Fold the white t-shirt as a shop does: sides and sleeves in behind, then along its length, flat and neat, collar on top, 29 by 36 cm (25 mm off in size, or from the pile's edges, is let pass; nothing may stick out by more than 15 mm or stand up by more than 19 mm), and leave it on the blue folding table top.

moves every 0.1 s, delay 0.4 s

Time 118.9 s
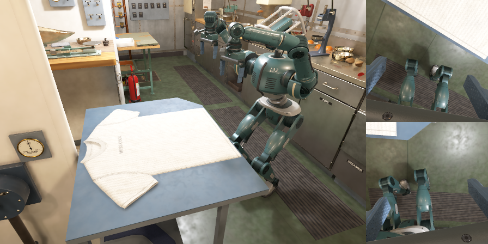C531 R540592597499600499445500584110e564560665 L557596507500600499445501583110e630560510

hold
R500499500 L500498500
R500495500e500494500 L500494500e500494500
R500489500e500488500 L500489500e500488500
R500484500e500483500 L500484500e500483499
R500480500e500480500 L500480500e500481500
R500475500e501479499 L500476500e499480501
R501475500e501479498 L500475500e498480502
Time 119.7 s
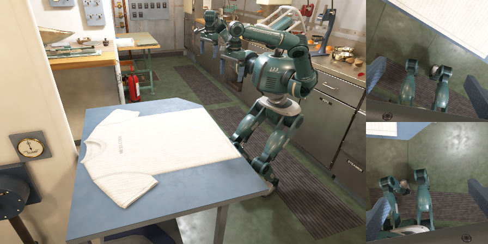C531 R540589597499600499445500584110e564557665 L557594507500600499445501583110e630557510

R500478500e500480499 L500478500e499480501
R500480500e500480500 L500480500e500480500
R500480500e500480500 L500480500e500480500
R500481500e500480500 L500481500e500480500
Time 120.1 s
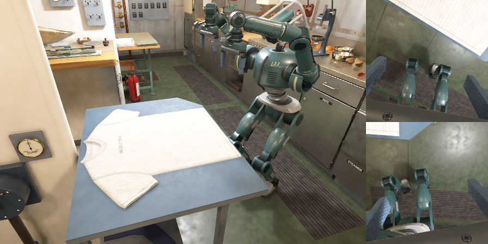C531 R540579597499600500445500584110e564548665 L557583507500600499445501583110e630548510

R500481500e500480500 L500481500e500480500
R500480500e500480500 L500480500e500480500
R500481500e500481500 L500481500e500480500
R500481500e500481500 L500481500e500480500
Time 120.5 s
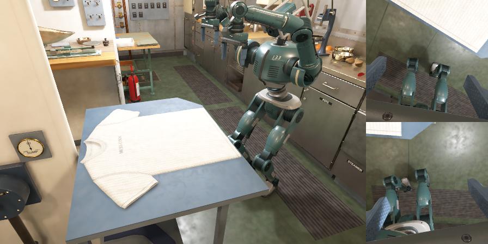C531 R540570597499600499445500584110e564539665 L557574507500600499445501583110e630539510

R500482500e499481500 L500482500e500480499
R500480500e500480500 L500480500e500480500
R500480500e500480500 L500480500e500480500
R500480500e500480500 L500480500e500480500
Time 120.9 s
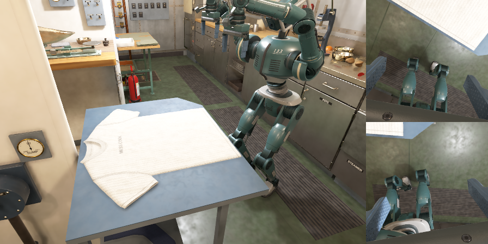C531 R540561597499600500445500584110e564530665 L557565507500600499445501583110e630530510

R500481500e500480500 L500481500e500480500
R500481500e500480500 L500481500e500480499
R500481500e500480500 L500481500e500480499
R500483500e499481501 L500483500e501480499
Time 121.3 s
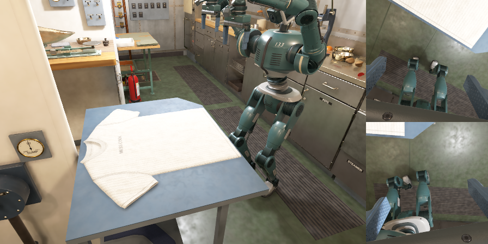C531 R540552598499600499445500584110e564521665 L557556507500600499445501583110e630521510

R500487500e498484502 L500487500e502481498
R500493500e499490501 L500493500e501489499
hold
hold
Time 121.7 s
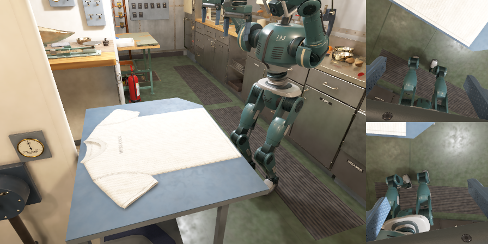C531 R540544598499600499445500584110e564513665 L557548507500600499445501583110e630512510

hold
hold
hold
R499499502500501500500
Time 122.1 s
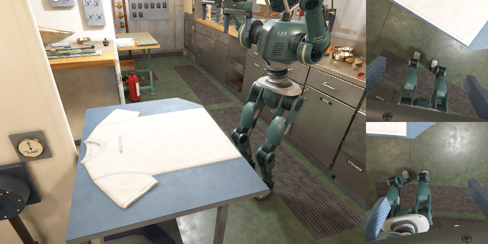C531 R540542597499600499445500584110e564510665 L557547507500600499445501583110e630510510

R497499505499503500500
R496498509498506500500
R495498514498509499500
R494498518497511499500e506503515
R492498521496513498500e508504518
R492498525495515497500e508508521
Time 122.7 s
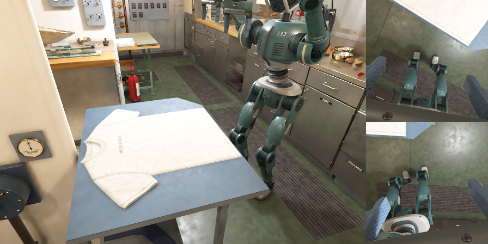C531 R539542599499600498448501586110e564511667 L557547507500600499445501583110e630510510

R492499529495517497500e508511524
R492501531494519496500e508514526
R492504532493520494500e508517527
R493507533492520492500e508521527
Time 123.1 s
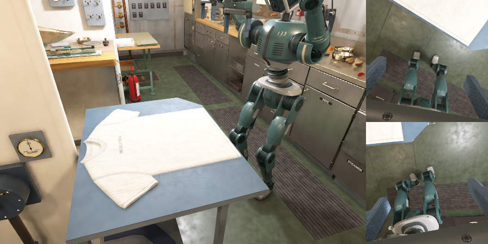C531 R536541607502600493465507593110e567514675 L557546507500600499445501583110e630510510

R494511533492521491500e508525527
R495515531492521489500e506528526
R497518528491520487500e504532525
R498522523491519486500e501536522
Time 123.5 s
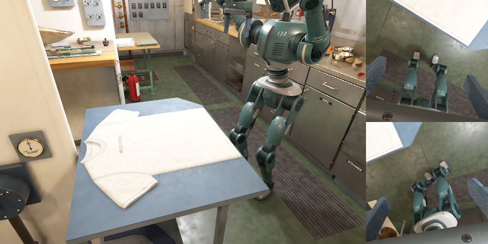C531 R532542621506598481495519598110e570521688 L557546507500600499445501583110e630510510

R499525517491518484500e498539518
R499528511491516482500e495541514
R499530503492513480500e492542509
R498531495494511480500e489540503
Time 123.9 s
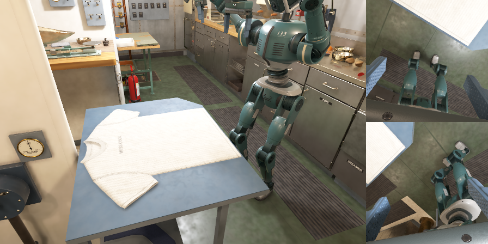C531 R530550635515592464530530591110e572536699 L557546507500600499445501583110e630510510

R497532487495509481500e485539498
R495531481497507483500e482536492
R493532475499505485500e480533488 Le500500499
R491533471501504487500e478528485
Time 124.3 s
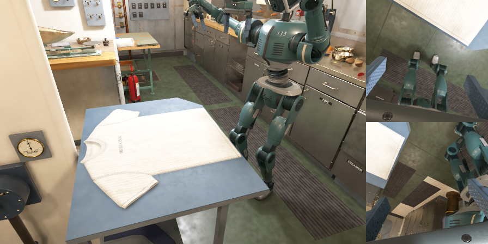C531 R529563638531580448558528577110e568555703 L557546507500600499445501583110e630510510

R489532468503504490500e479523482
R489533466505504492500e480517481
R490532464506503494500e480512479
R490531464507503497500e480507478
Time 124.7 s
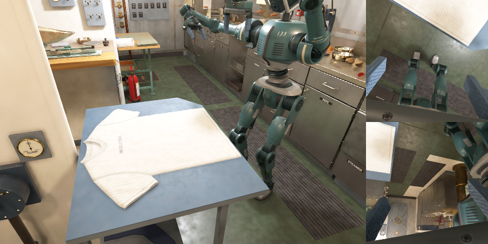C531 R527577628544568442571514569110e559570698 L557546507500600499445501583110e630510510

R492530464508502498500e480505476
R494528465509501500500e481503475
R494526466510501502500e482497475
R495524468511501503500e483493475
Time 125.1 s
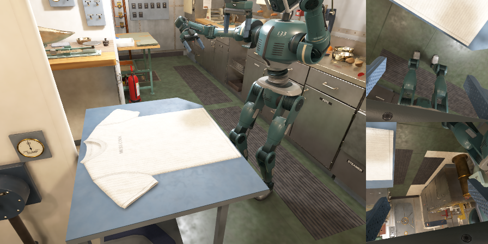C531 R522591613549567445575500566110e550575688 L557546507500600499445501583110e630510509

R495522471512501504500e484492474
R495521474512501506500e486489475
R494519478511500508500e488485477
R492516482511500509500e490485478
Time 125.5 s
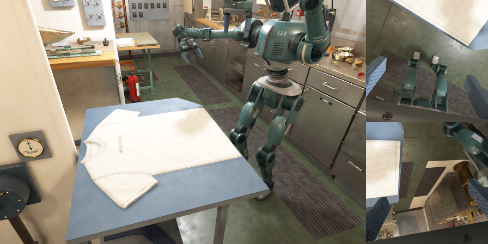C531 R520603597548575455576490564110e542575676 L557546507500600499445501583110e630510509

R491513485511501509500e491484479
R490511488510501510500e494482480
R488509492510501510500e495483482
R487506494509501510500e496481482
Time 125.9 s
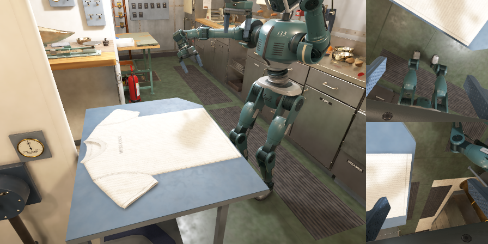C531 R517612586539586469578487562110e536569665 L557546507500600499445501583110e630509509

R486504496508501510500e498483486
R486502498508501510500e499484487
R487501500507501509500e499484487
R487500500506501508500e500486489
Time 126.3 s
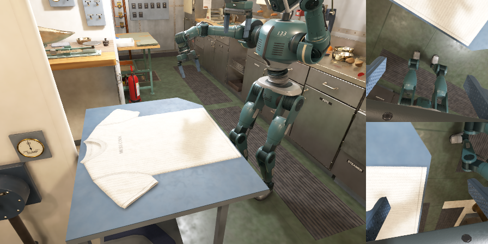C531 R512617581525595483580489558110e534561656 L557546507500600499445501583110e630510510

R488499501505501508500e501488493
R490499501504501507500e501490494
R492499501503501505500e501492495
R494498501502501503500e501494497
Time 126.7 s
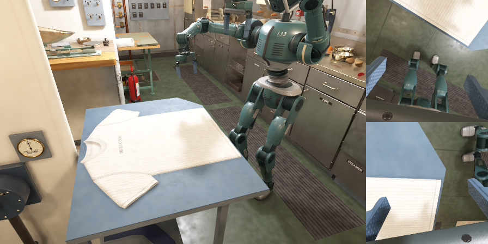C531 R506617580511599493583495556110e534554650 L557546507500600499445501583110e630510510

R496498501502500502500
hold
hold
R500501500500500500460 L501503498500498500460
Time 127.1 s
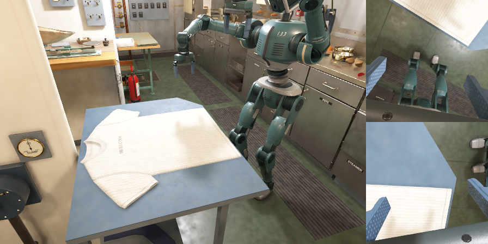C531 R502617581502600499584499555110e534551648 L557546507500600499445501583110e630510510

R500501500500500500460 L502507495500495500460
R500500500500500500460 L504511492500492500460e506503487
R500500500500500500460 L505515489500490500460
R500500500500500500460 L506519487500488500460
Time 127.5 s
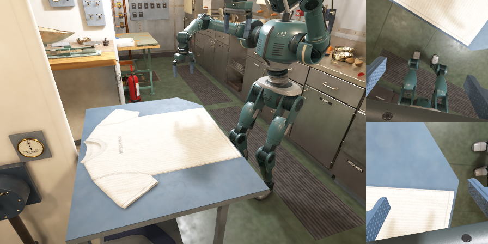C531 R501617581500600500584500555110e534550647 L557547507500600499445501583110e631510509

R500500500500500500468 L507521486500487500468e510505484
L507522485500486500500e509508480
L507522484500486500500e508510480
L507521485500486500500e508510481
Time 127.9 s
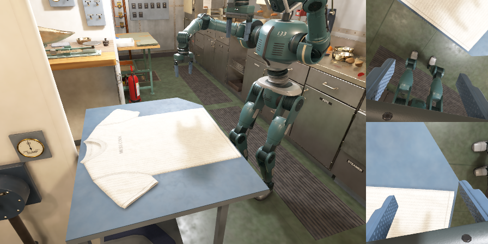C531 R501617581500600500584500555078e534550647 L559552503500600499434501575078e634511504

L507522485500486500500e508509484
L506522485500486500500e508510485
L507522485500486500500e507512484
L507522485500486500500e508510485
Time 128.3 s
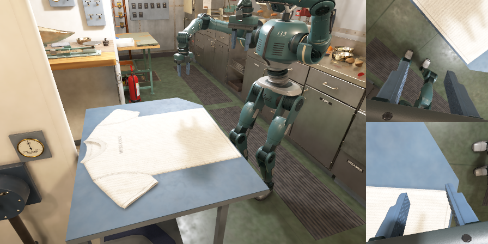C531 R501617581500600500584500555050e534550647 L563562496500600499419501559050e638515495

L507521485500486500500e508511486
L506521485500486500500e507513486
L506522485500486500500e507512487
L507522484500486500500e508513487
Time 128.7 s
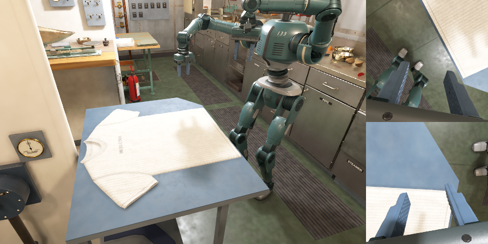C531 R501617581500600500584500555050e534550647 L566572490500600499408501540050e641520488

L507522484500486500500e508515487
L507522485500486500500
L507522485500486500500
L507522485500486500500e507512490
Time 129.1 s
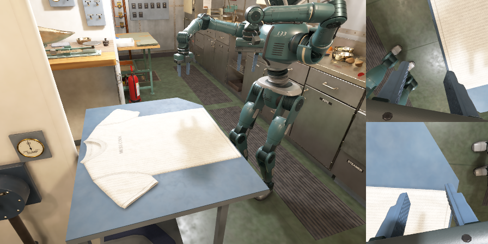C531 R501617581500600500584500555050e534550647 L569582483501600499402501519050e645525482

L507522485500485501500e507516488
L507522484500486501500e507514490
L507522484500486500500e506514491
L506521485500486500500e505517490
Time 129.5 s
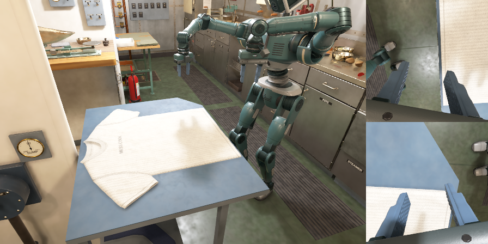C531 R501617581500600500584500555050e534550647 L572592476501600500400501498050e648531478

L506521485500486500500
L507522485500486500500
L507522485500486500500
L506520486500487500500
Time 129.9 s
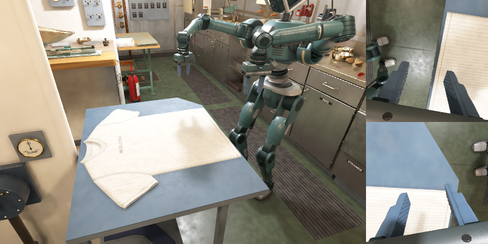C531 R501617581500600500584500555050e534550647 L576602469500600500403500475050e651538473

L505517488500489500500e505515494
L504512491500492500500
L503509494500495500500
L502504497500497500500
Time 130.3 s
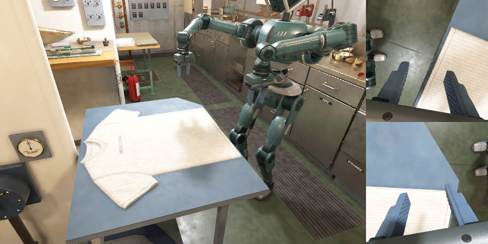C531 R501617581500600500584500555050e534550647 L579611463500600500411500455050e652542471

L501501499
hold
hold
hold
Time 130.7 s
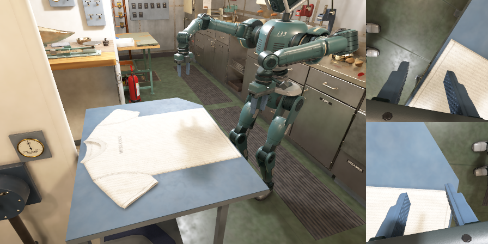C531 R501617581500600500584500555050e534550647 L580617459500600500416500446050e654546469

B500498502
B500495504
B501493505
B501491506
B501488508
B501486510
